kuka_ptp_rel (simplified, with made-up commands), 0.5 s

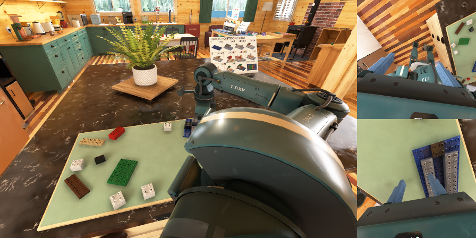R joints 104 121 -97 114 -94 97 -23, 208 -558 77, 0 0 -100, 28 -96 0, 60. L joints 163 29 -114 81 -31 115 -128, 312 164 487, 0 0 -100, 0 -100 0, 110. Torso joints 432. Base. Head -64 35. Camera 68 -79 457, 36 -73 -57, -90 -44 0

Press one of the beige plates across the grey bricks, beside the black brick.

R: PTP_REL {A1 2.51, A2 -17.65, A3 -5.44, A4 -2.72, A5 2.29, A6 -2.86, A7 35.60}
R: GRIP(110.0)
L: PTP_REL {A1 0.02, A2 0.15, A3 -0.02, A4 0.35, A5 -0.01, A6 -0.19, A7 0.10}
SET_torso({t1 1.2})
